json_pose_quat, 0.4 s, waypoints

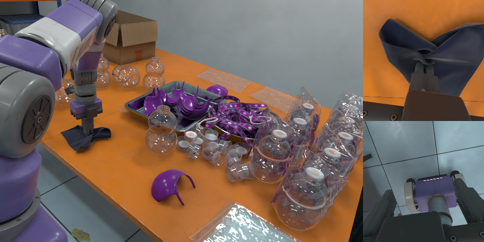R 492 31 934, 0 0 -100, 0 -100 0, 94. L -326 535 736, 0 0 -100, -13 -99 0, 3. Camera 392 72 1290, -49 71 -50, 78 62 12
{"right": {"position": [0.492, 0.031, 0.934], "rotation": [0.000, -1.000, 0.000, 0.000], "gripper": 0.094}, "left": {"position": [-0.326, 0.535, 0.736], "rotation": [0.000, -0.998, 0.066, -0.001], "gripper": 0.003}}

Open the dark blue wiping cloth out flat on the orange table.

{"left": {"position": [-0.333, 0.553, 0.779], "rotation": [0.005, -0.992, -0.124, -0.002], "gripper": 0.000}}
